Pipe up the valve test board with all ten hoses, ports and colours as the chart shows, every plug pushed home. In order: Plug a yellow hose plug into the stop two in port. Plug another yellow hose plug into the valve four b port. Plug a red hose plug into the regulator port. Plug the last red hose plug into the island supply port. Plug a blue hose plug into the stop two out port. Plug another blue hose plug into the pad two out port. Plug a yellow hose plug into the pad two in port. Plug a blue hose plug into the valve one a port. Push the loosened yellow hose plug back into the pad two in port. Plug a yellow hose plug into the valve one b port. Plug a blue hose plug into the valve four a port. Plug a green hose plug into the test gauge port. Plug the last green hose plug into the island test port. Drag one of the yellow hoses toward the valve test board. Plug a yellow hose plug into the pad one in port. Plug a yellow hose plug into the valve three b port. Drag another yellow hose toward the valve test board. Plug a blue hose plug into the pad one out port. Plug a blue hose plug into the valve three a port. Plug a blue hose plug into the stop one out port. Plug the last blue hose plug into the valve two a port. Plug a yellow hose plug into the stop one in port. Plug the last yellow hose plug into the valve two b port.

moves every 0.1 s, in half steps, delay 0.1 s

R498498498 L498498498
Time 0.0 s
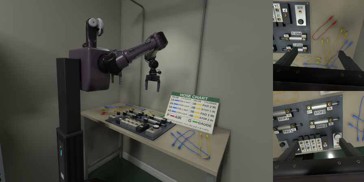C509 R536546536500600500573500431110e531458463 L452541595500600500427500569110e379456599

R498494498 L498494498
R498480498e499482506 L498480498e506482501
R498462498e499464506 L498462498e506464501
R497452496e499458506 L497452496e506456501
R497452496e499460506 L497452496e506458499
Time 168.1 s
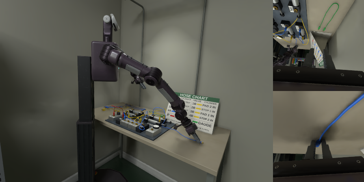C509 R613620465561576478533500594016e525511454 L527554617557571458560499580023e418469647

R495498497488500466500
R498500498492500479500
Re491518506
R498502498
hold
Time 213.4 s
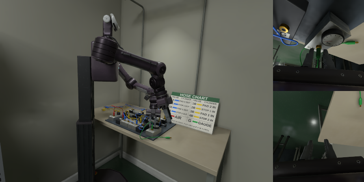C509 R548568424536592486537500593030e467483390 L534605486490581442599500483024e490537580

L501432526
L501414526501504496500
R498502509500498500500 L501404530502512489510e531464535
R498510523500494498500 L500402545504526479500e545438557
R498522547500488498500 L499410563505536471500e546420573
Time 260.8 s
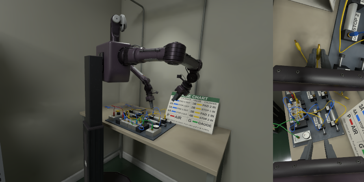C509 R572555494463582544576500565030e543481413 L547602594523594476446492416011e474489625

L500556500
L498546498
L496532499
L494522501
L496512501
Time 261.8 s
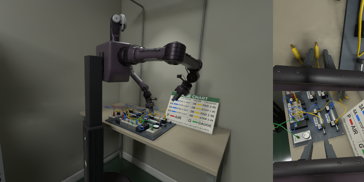C509 R572555493463582544576500565030e543481414 L549620595529593477439500421026e476501621

L496496501495500493500
L496496501489500486500
L498496498484500479500
L498496498479500473500
L496496501476500470500
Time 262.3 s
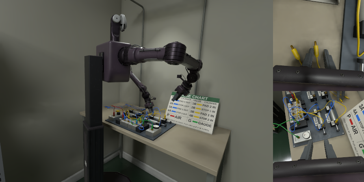C509 R572555493463582544576500565030e543481413 L549620595538588471439500421026e470503624

L496496503476500470500
L498496500478500469500
L498496500478500471500
L496496501484500477500
L496498503489500484500
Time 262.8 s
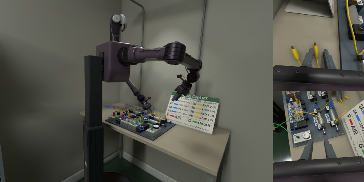C509 R572555493463582544576500565030e543481414 L549619595559566454439500421026e459513626

L496502501
L498504498498500498500
hold
L498502498
hold
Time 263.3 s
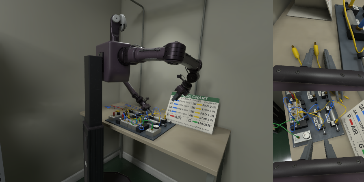C509 R572555493463582544576500565030e543481414 L549619596564559451439500421026e457516625

hold
L502498498500500500500
L504492497500498500500
L510492498500488500500
L513496502500480500500
L508500501500484500500
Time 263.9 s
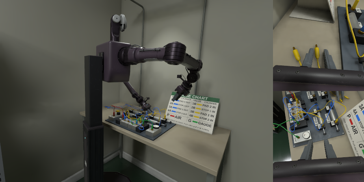C509 R572555494463582544576500565030e543481414 L551619595567559455444500417026e456516625

L504502499
L500506500
L500506500
hold
hold
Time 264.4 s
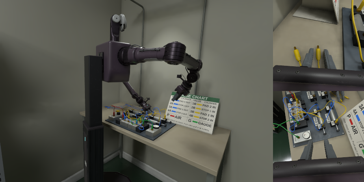C509 R572555493463582544576500565030e543481414 L552619595569559458448500415026e456518625

L498502500500500500474
hold
hold
hold
hold
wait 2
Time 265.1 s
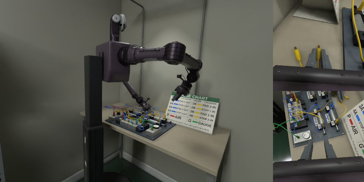C509 R572555493463582544576500565030e543481414 L552619596569559458448500414012e456518624

hold
L498496498
L498486498
L498468498
L494448499499500504500
L487436494493498516500
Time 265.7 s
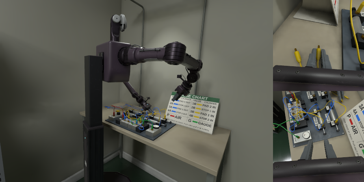C509 R572555493463582544576500565030e543481414 L553616595569559458448500415011e455516626

L477432488487494529500
L466432482484490544500
L459430475479488555500
L455430474481484560500e514434512
L453430474483480564500e525436506
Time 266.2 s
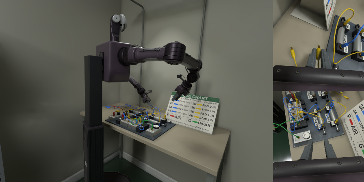C509 R572555494463582544576500565030e543481414 L546598591552572454459474413011e451499634

L451430474488478565500
L450432473492478567500
L446440469498478565500
L436458463502476565500
L427476456506474564500
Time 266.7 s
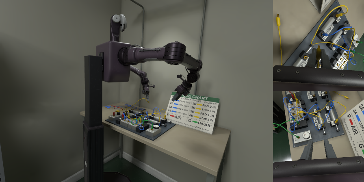C509 R572555493463582544576500565030e543481414 L534582585517586453496453412011e458485634

L420488454510474563500
L420500454513474563500
L423510455517474562500
L434526459519476558500e569516453
L448544469519482547500e571514446
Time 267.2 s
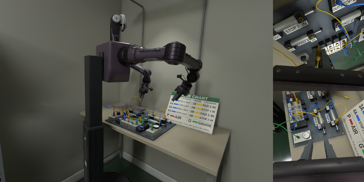C509 R572555493463582544576500565030e543481414 L515578573475588460542472414011e471484628

L464558482514488534500e558522449
L480564493509492517500e536540465
L489562498503496506500e524538473
L494554501e514532479
L496540501
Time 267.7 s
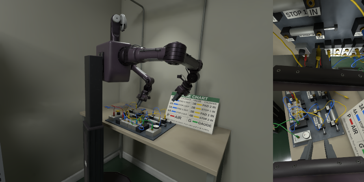C509 R572555493463582544576500565030e543481414 L505592567452581466558500419011e484492617

L496524501
L498510500
hold
L498500500
hold
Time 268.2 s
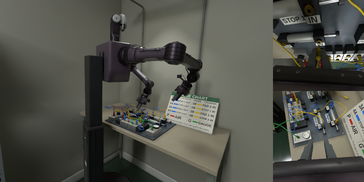C509 R572555493463582544576500565030e543481414 L505600567452581465558500419011e484496615

hold
L496500499
L496504499
L496508501
L496510501
L496510501
